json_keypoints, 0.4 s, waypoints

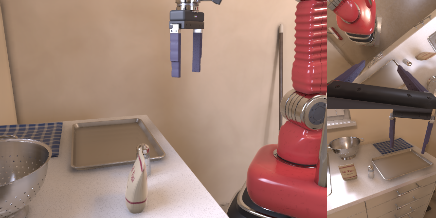R 336 297 255, -1 1 -100, 4 100 1, 121. Camera -17 1080 376, 47 -84 -27, -88 -48 0
{"arm": {"points": [337.6, 296.2, 375.4, 333.4, 227.0, 254.8, 339.0, 367.8, 256.1]}}

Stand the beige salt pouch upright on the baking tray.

{"arm": {"points": [342.8, 363.8, 342.6, 314.8, 308.1, 221.0, 351.6, 433.6, 225.5]}}
